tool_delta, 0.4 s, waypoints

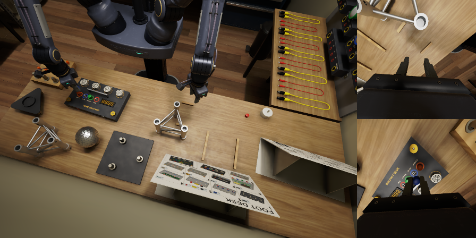R -497 746 495, 0 100 1, -46 -1 89, 18. L 99 706 426, -1 100 0, -40 0 92, 40. Base. Camera 858, 3 92 40, 100 -3 0

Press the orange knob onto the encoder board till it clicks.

R492491516501499500483 L401446530501500498500 B500500500
